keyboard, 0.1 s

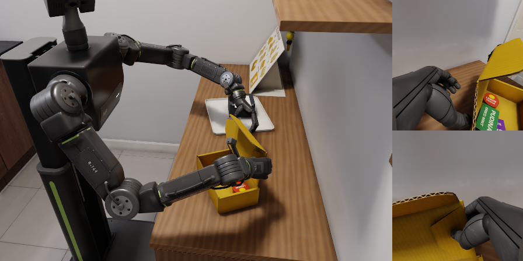R 187 644 766, 8 58 81, 100 -1 -9, 0, tips 12 35 101, 18 47 105, 2 48 106, -10 51 102, -25 46 92. L 159 641 954, -29 71 -65, -92 -2 40, 48, tips 10 -8 104, 17 -69 105, 3 -69 105, -11 -69 102, -23 -71 92. Base. Camera 801, -1 56 83, 100 2 0

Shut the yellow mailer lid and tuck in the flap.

R> x1 L> a1 s4 thumb 1 -1 0
